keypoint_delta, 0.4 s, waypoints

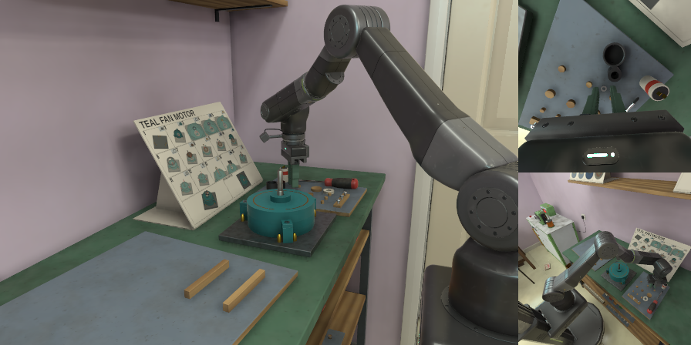R 94 368 1144, 0 100 0, -22 0 98, 20. Base. Camera 403, -1 28 96, 100 3 0

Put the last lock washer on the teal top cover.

R501512499 B500500500
